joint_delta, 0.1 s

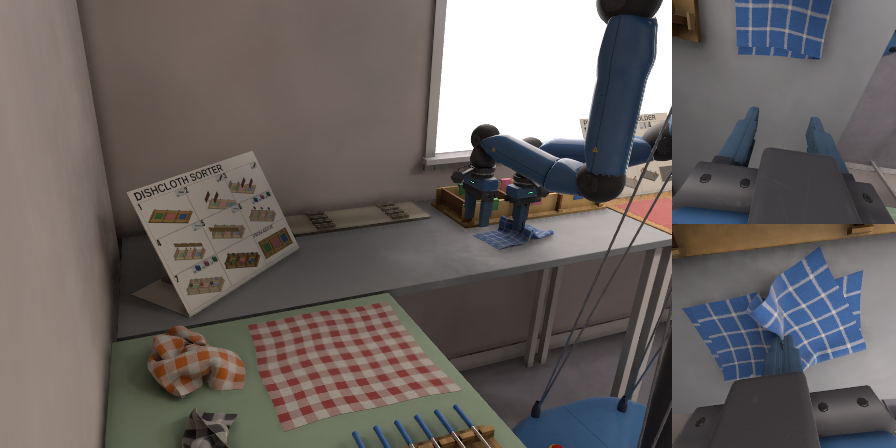R joints -47 19 68 0 -86 43, 400 126 41, 0 1 -100, 7 -100 -1, 2. L joints 16 -8 111 0 -102 -106, 372 298 95, 0 0 -100, -100 0 0, 59. Torso joints 787. Base. Camera -765 1124 629, 87 -32 -38, -34 -94 0

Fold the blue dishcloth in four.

R499503473499524508502 B500500500
